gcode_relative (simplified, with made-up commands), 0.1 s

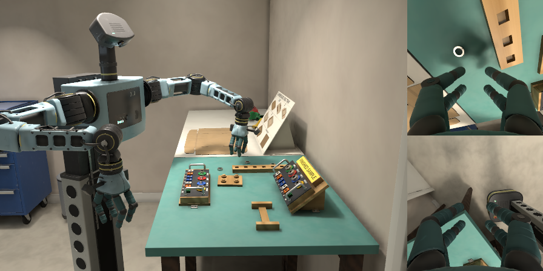R 364 -389 112, 0 0 -100, -99 11 0, 38, tips 18 -27 131, 19 27 131, -19 26 131, -19 -26 131. L 417 407 67, -13 -1 -99, 1 -100 1, 33, tips 19 24 131, 19 -24 131, -19 -24 131, -19 24 131. Base. Camera 951 -1045 561, -42 87 -26, 90 43 -3

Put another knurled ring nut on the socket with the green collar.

T1 G91 G1 X0.0 Y0.0 Z0.0 A0.0 B0.0 C0.0 S37.8
T2 G91 G1 X2.4 Y6.3 Z-5.7 A0.1 B-0.2 C2.6 S32.6
